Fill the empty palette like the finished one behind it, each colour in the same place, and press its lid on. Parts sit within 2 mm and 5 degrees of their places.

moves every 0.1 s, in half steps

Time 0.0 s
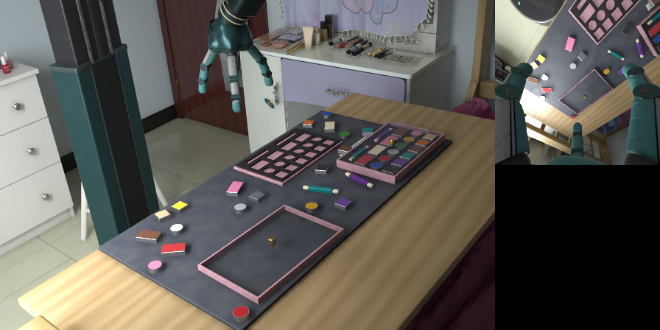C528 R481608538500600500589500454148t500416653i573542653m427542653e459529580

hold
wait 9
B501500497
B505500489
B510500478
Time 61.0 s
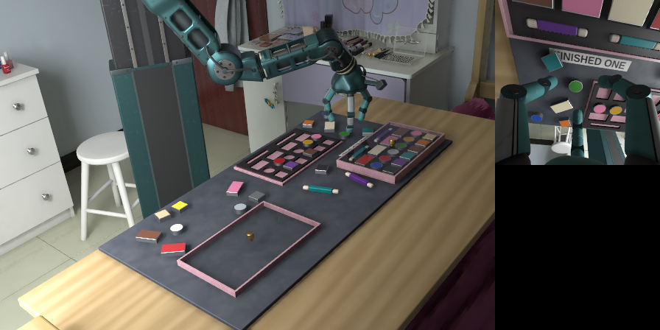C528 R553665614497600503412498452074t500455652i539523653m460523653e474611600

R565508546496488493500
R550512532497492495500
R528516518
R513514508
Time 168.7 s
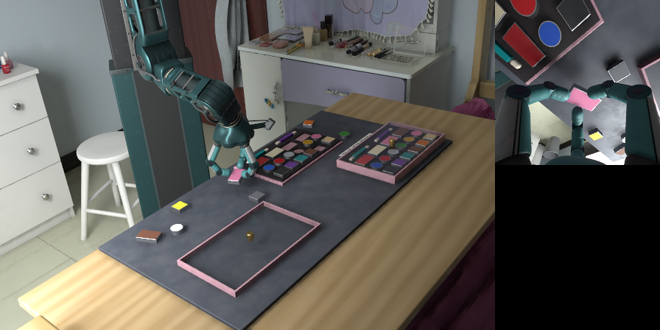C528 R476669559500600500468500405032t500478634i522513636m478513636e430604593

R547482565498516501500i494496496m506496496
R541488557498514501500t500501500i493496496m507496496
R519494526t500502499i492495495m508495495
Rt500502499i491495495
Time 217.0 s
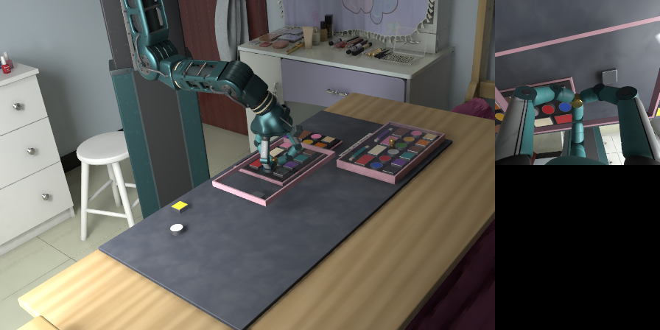C528 R499664557499600499401499487011t500486636i512507636m489506636e430604595

R529506615
R530508612
R530512605
R524516589
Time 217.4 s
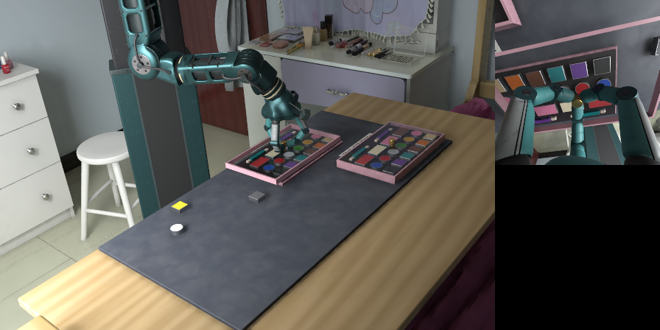C528 R505666581499600499401499487011t500486636i512507636m489506636e425604598

R518518572
R512520547
R507518526
R504512509
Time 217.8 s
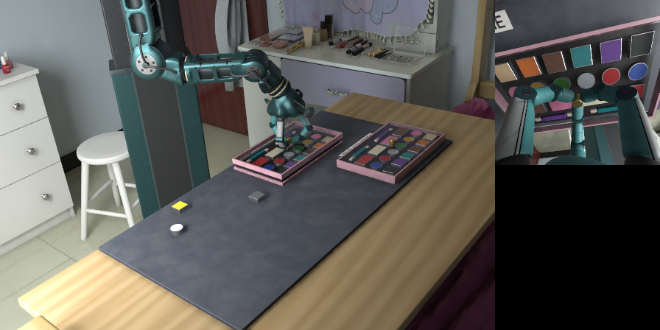C528 R508671593499600499401499487011t500486636i512507636m489506636e426604597

R501506502
hold
hold
hold
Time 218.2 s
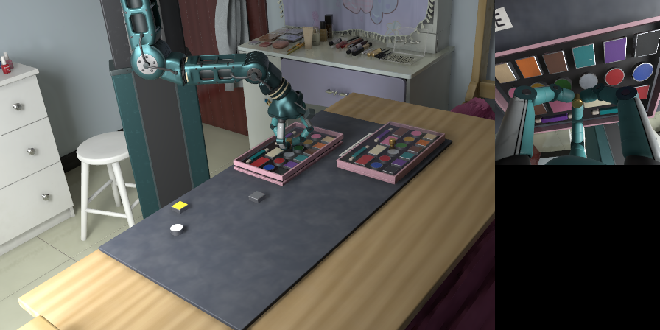C528 R509672593500600500401500487011t500486636i512507636m489506636e426604597

hold
hold
R499500498
R497502499
R497506499
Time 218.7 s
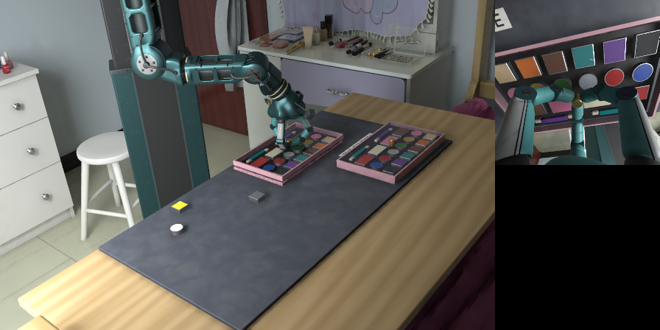C528 R508672593500600500401500487011t500486636i512507636m489506636e426604597

R500508500500498500500
hold
hold
hold
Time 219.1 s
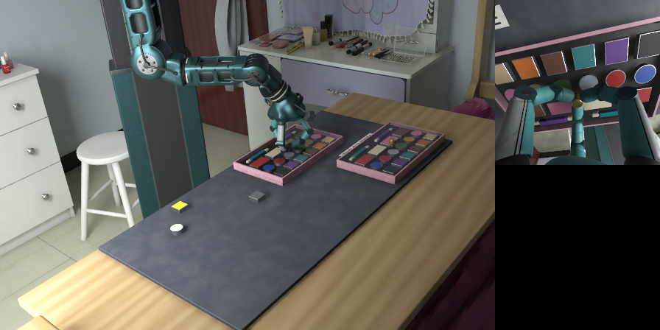C528 R508673593500600500401500486011t500486636i511507636m489506636e426604597

hold
hold
R500502500
R500508500
R500512500
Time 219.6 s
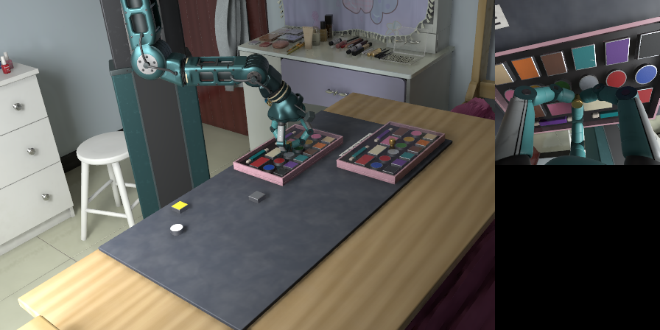C528 R509673593500600500401500486010t500486635i511507635m489506636e427604597

R497516499
R497520499
R497524499t500505498i491494494m509494494
R497526499
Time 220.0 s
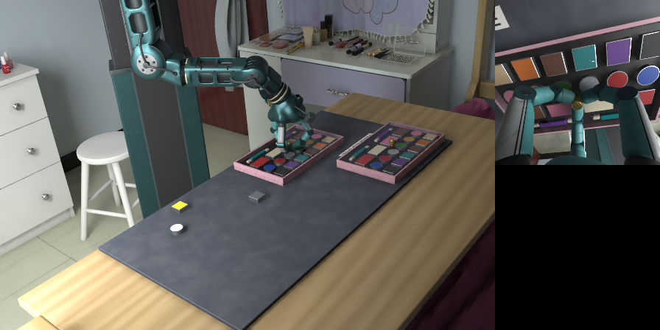C528 R509674593501600500401501486010t500486634i511506634m489506634e427604597

R496528501
R496528501
R496528501501500504500
R496530501
hold
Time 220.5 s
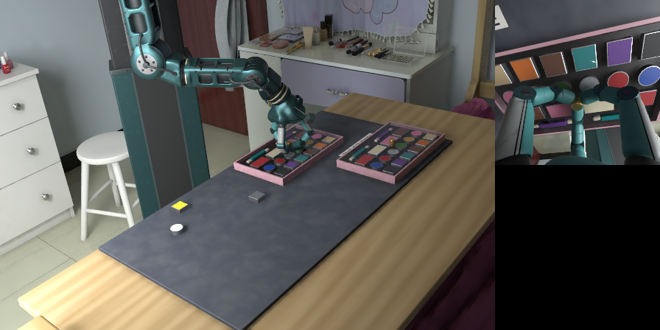C528 R509675593501600500401501486010t500486633i511507633m489506633e427604597

R496530501
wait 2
R502502499t500502500i495497499m505497499
R497502499t500500501i499500500m501500500
R497502499t500500499i500500499m500500499
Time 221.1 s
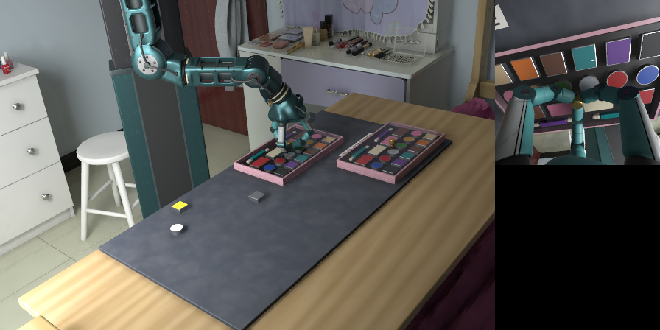C528 R509674593500600500401500486011t500486634i512507634m488507634e427604597

R496494501t500498499i501500499m500500499
R496492501t500498499i501501499m499501499
R497492499t500498499i502501499m498501499
Rt500491502i508504501m492505501
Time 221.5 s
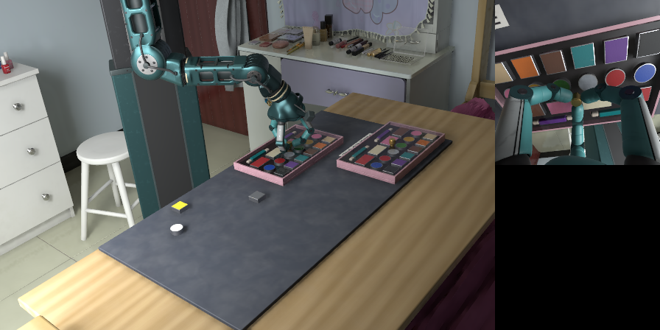C528 R508673593500600500401500486016t500482634i513508633m487508633e426604597

R500498500t500489503i508505502m492505502
R500490500t500493502i507504502m493504502
R500478500t500499501i504502502m496502502
R500460500t500501500
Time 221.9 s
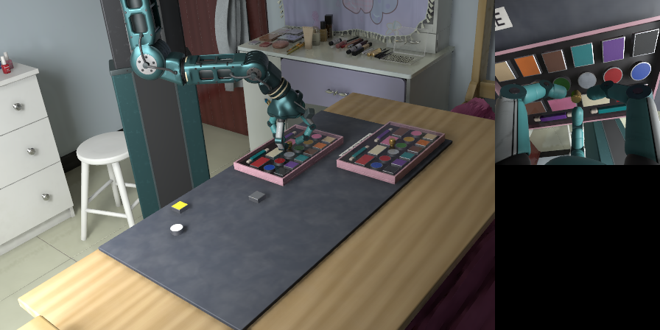C528 R508670593500600500401500486035t500473636i522513635m479512635e426604597

R500444500
R500434500
R500430500
R500434500
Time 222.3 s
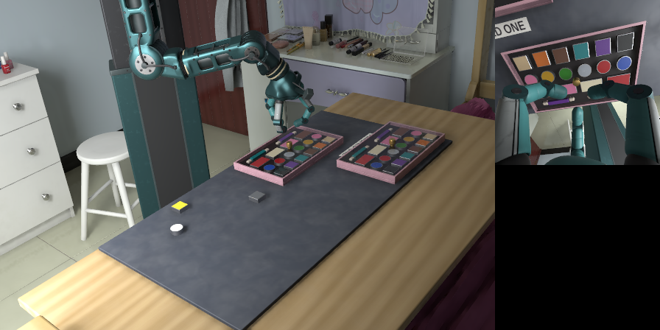C528 R508656593500600500401500486035t500474636i522513636m478513636e425604597

R500440500
R500454500
R500470500
R500486500
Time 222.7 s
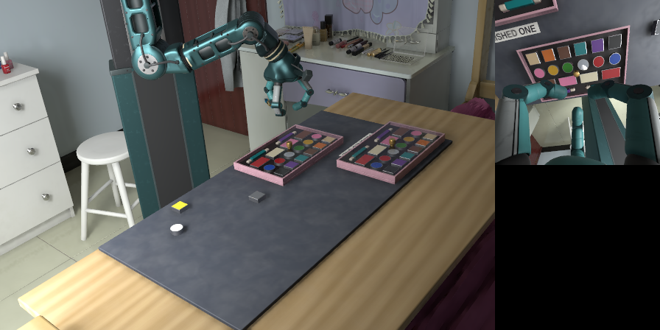C528 R508646593500600500401500486035t500474636i522513636m478513636e427604597

R500496500
hold
hold
hold
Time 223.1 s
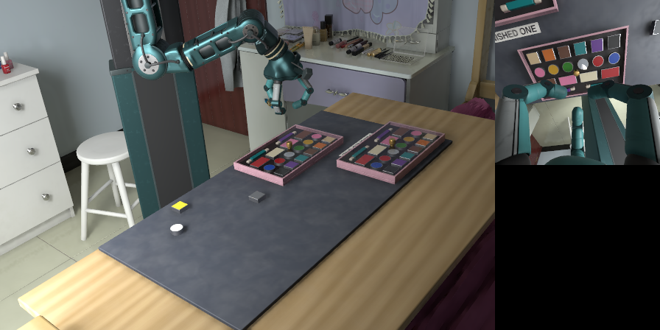C528 R508645593499600500401499486035t500474636i522513636m478513636e427604597

hold
hold
hold
hold
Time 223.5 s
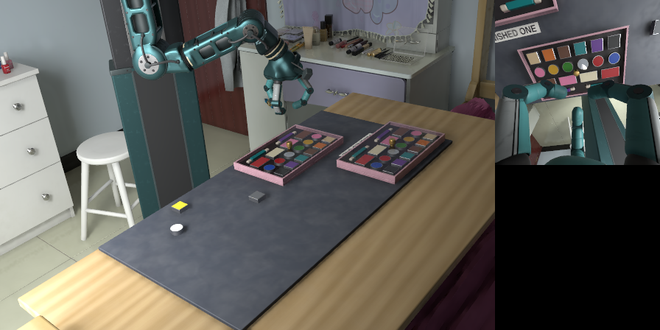C528 R508645593499600500401499486035t500474636i522513636m478513636e427604597

done
